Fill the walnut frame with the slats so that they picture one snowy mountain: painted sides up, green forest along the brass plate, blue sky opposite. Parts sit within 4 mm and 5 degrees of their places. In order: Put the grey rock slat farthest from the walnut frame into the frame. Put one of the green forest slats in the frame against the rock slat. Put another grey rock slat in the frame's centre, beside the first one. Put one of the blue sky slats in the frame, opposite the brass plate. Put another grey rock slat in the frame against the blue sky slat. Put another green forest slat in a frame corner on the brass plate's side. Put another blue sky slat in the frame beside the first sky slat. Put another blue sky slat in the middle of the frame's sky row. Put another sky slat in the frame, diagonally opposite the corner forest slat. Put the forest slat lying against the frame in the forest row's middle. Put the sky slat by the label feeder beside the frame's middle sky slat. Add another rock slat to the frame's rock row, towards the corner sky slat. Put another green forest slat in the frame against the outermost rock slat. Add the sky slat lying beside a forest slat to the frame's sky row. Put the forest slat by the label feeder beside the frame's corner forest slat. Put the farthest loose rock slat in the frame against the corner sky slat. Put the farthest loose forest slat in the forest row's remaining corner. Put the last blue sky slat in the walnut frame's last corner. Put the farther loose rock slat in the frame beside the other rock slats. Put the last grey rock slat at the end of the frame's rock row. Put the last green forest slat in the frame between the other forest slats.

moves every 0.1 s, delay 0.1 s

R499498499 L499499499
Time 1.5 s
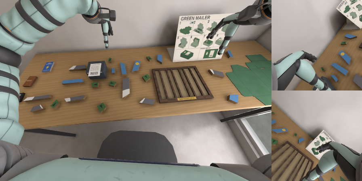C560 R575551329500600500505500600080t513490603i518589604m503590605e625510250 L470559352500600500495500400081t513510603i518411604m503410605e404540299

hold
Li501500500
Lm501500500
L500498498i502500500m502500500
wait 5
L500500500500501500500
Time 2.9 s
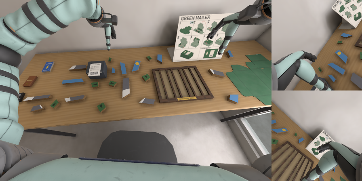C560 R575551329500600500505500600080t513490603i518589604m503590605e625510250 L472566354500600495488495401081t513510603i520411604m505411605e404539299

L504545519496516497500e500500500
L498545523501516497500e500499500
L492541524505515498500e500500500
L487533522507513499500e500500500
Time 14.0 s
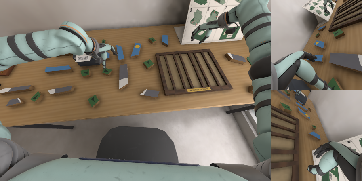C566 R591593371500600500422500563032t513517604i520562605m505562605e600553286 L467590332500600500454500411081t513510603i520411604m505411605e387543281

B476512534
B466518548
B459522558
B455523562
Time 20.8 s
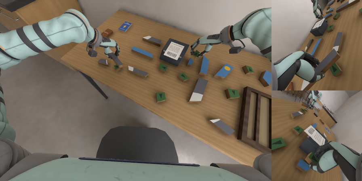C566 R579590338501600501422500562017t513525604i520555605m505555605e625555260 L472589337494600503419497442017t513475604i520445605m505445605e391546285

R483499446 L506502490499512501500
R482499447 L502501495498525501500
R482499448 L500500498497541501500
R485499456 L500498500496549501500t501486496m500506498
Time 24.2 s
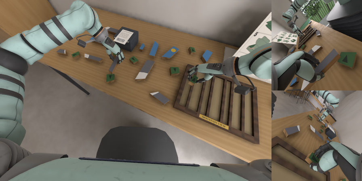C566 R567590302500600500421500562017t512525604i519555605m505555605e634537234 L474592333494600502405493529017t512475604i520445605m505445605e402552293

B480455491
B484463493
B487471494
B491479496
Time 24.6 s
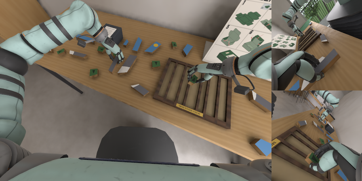C566 R566590302500600500421499562017t512525604i519555605m505555605e634537235 L474592334493600502405493529017t512475604i520445605m505445605e401552293

B495488498
B498495499
B498492498
B495483497
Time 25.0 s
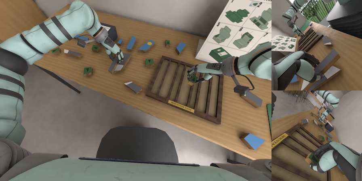C566 R566590302500600500421500562017t512525604i519555605m505555605e634537235 L474592334494600502405493529017t512475604i520445605m505445605e401552293

B492474495
B489464493
B486456492
B484449491
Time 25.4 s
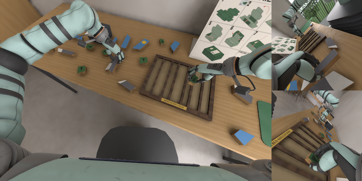C566 R567590301500600500421500562017t512525604i519555605m505555605e636536234 L475592333494600502405494529017t512475604i520445605m505445605e404551292

B483444489
B482440488
B481437488
B480436488
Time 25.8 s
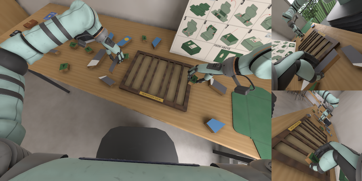C566 R567590301500600500421500562017t512525604i519555605m505555605e635537234 L474592333494600502405494529017t512475604i520445605m505445605e403551292

B480437488
B481439488
B483442489
B484447490
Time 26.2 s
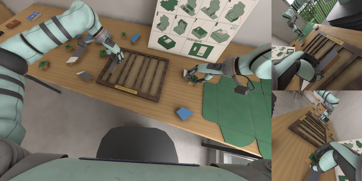C566 R567590302500600500421500562017t512525604i519555605m505555605e634537235 L474592333494600502405493529017t512475604i520445605m505445605e402552293

B486454491
B488461493
B491470494
B494479496
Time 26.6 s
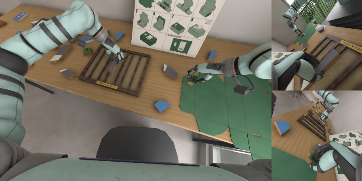C566 R566590302500600500421500562017t512525604i519555605m505555605e634537235 L474592333493600502405493529017t512475604i520445605m505445605e401552293

B497489498
hold
Rt502515495m501493497
hold
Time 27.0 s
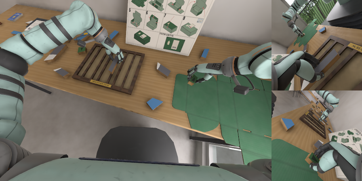C566 R566590302500600500421500562017t512525604i519555605m505555605e634537235 L473592334494600502405493529017t512475604i520445605m505445605e401552293

hold
hold
hold
hold
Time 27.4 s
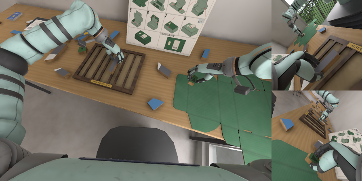C566 R567590302500600500421500562017t512525604i520555605m506555605e635537234 L474592333494600502405493529017t512475604i520445605m505445605e402551293

hold
L501504498500499500500
L502509498
L501511499501499501500
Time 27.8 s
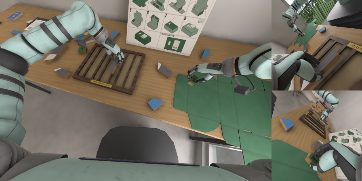C566 R567590302500600500421500562017t512525604i520555605m506555605e635537234 L474593333494600502405493529017t512475604i520445605m505445605e402552293

L500511499
L500509499
L499507499
L499505499
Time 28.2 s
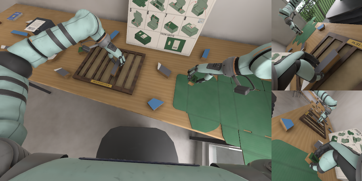C566 R567590302500600500421500562017t512525604i520555605m506555605e635537234 L475598333493600503404492528017t512475604i520445605m505445605e403555292

L500503499
L501501498
L502500498500500499500
L501501498499500497500
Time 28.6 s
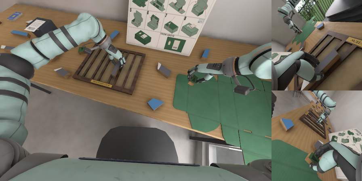C566 R567590302500600500421500562017t512525604i520555605m506555605e635537234 L475601333493600503404492528017t512475604i520445605m505445605e403556292

L499501499499500495500t500489497i499506499m500504499
L497501500499500495500t500496499i500502499m500501499
L497500500499500497500t500501500i500499500m500499500
Li500499500m500499500
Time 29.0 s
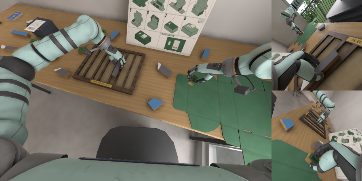C566 R567590302500600500421500562017t512525604i520555605m506555605e635537234 L475602333499600501404498528018t512475604i521445606m505445605e402558291

Lt500502500i500498500m500498500
Rt503514496m499493498 Lt500502500i500497500m500498500
Lt500505500i500495500m500495500
Li500494500m500497500
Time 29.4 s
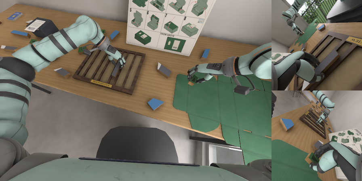C566 R567590302500600500421500562017t513525604i520555605m506555605e635537234 L475602333500600501404499528022t512478604i521443605m505442605e402559291

Li499495500m500498500
L500498499i499496500
L500488499
L499477499500498500500t501503500m500498500
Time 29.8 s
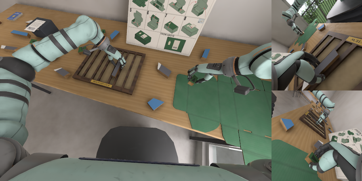C566 R567590302500600500421500562017t514525604i520555605m506554605e635537234 L475602333500600501404499528030t512482604i520438605m505439605e402558291

L499481499500484500500t501508500i500494500m500492500
R499498498t500515495 L500492498500467499500t500513500i500489500m500487500
R491498499500499500500 L499498498500459499500t500511500
R481498500500497500500 L499499499500458499500
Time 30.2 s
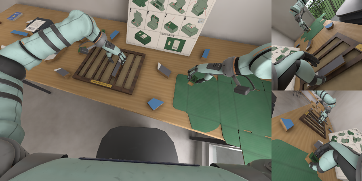C566 R567590302500600500421500562017t514525604i520555605m506554605e635537234 L475595333499600500400499503044t513488604i520432605m505432605e397554289

R470498502500496501500 L499499499501458500500
R461499503501496501500 L500498499501458500500
R455499503501495501500 L500498499500458499500
R452498503501495501500 L500498499500457499500
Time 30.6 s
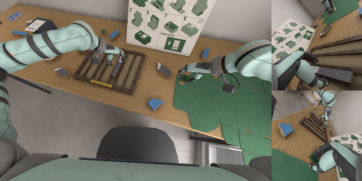C566 R555590303499600500418499558017t513525604i520555605m506555605e632548245 L475595333499600500418499442056t513495604i520426605m505426605e391549285

R450498502501495501500 L500498499501457499500
R450498502500495501500 L499497499501459500500
R450498503500496502500 L491489501500468500500
R450498503501496502500 L481480505500479500500
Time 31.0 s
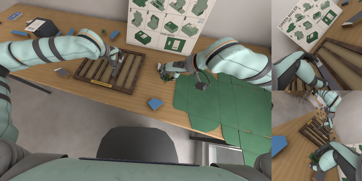C566 R533590304498600500414498551017t513525604i520555605m506555605e621559266 L475595333500600500469500405056t513495604i520426605m505426605e396547289

R450498502501495501500 L470484508500483501500
R450498502501495501500e457513532 L460493510500482501500
R450498503501495502500e456513528 L453498513500481500500
R451498503501495502500e456509524 L450499514500481500500
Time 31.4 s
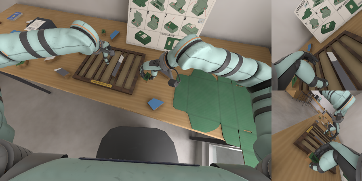C566 R511590306497600501411497545017t513525604i520555605m506555605e603564282 L462590337500600500499500400056t513495604i520426605m505426605e392542286

R451499503501496501500e455506520 L450499514500481501500
R451498503501496502500e454505517 L450498514500481501500
R451498503501495502500e455504513 L450498514500481501500
R453500503501495502500e456504510 L450498514500481501500
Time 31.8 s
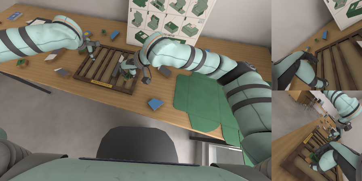C566 R489590308496600502408496538017t513525604i520555605m506555605e583566292 L440590343500600500528500404056t513495604i520426605m505426605e385539278

R460505503501496502500e463507504 L449498514501481500500
R469511502500496502500 L450499514501481500500
R481510501500497502500 L451497514500481501500
R491508501501498502500 L451498514500481501500
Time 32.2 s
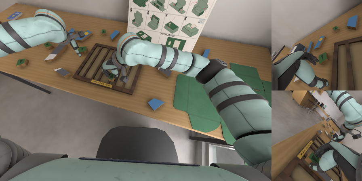C566 R471592309495600501405495531017t513525604i520555605m506555605e566567295 L418590350501600500555500416056t513495604i520426605m505426605e382537273

R497504500 L451498514500481501500
L450499514500481501500
L450502514501481501500
L452506514501481501500
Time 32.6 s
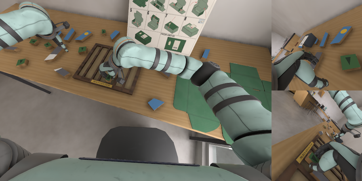C566 R468595309494600502405493529017t513525604i520555605m506555605e564570294 L395590357500600499577499436056t513495604i520426605m505426605e382538273

L459512512501481501500
L468517509500482501500
L480515505500486501500
L491509502501492502500
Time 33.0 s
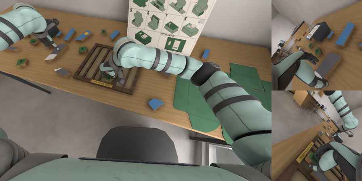C566 R468595309493600502405493529017t513525604i520555605m506555605e564570294 L376596363501600499592499460056t513495604i520426605m505426605e386543279

L498503501501496501500
L501500499
hold
L501498499
